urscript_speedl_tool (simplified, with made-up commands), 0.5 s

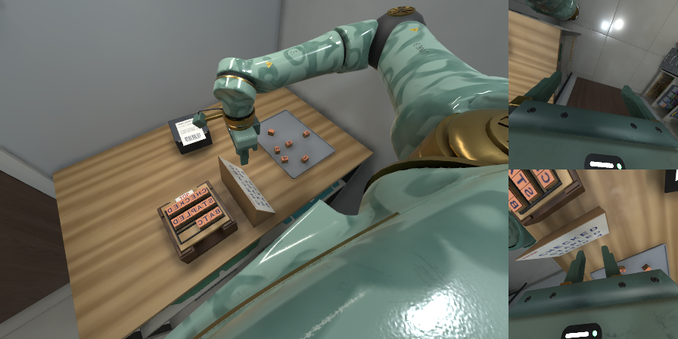R -34 421 331, -1 100 -1, -35 1 94, 31. L -520 212 -171, 0 100 0, -76 0 -65, 110. Base. Head -40 56. Camera 559, 0 83 56, 100 0 0

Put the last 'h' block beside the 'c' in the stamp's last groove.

right: speedl(in_tool([-0.214, 0.111, 0.090, -0.01, 0.00, 0.26]), a=5)
right: rq_move(184)
left: speedl(in_tool([0.000, 0.000, 0.000, 0.00, 0.00, 0.00]), a=5)
left: rq_move(0)
set_base([0.000, 0.000, 0.000])
set_head([0.00, 0.00])
